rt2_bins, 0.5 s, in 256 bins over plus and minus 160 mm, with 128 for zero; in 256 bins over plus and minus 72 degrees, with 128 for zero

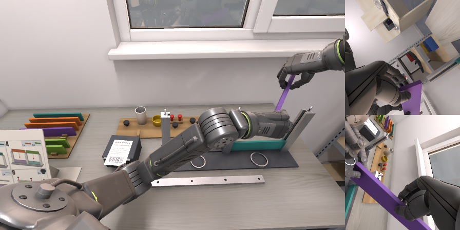R 651 -15 349, 41 0 -91, 3 100 2, 4, tips 13 29 104, 19 46 105, 5 46 105, -8 34 49, -18 34 44. L 553 -11 300, 98 -6 -17, 6 100 1, 9, tips 12 -28 104, 19 -50 105, 6 -50 106, -8 -36 47, -18 -35 43. Base. Head 32 41. Camera 126 44 603, 63 40 -66, 53 -85 0

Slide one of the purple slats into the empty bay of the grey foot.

0 128 128 128 128 128 128 255 128 127 129 128 128 128 128 128 128 128 129 127 128 129 127 99 137 135 128 129 129 199 128 131 128 129 126 129 127 126 128 128 128 133 128 129 133 128 128 128 128 128
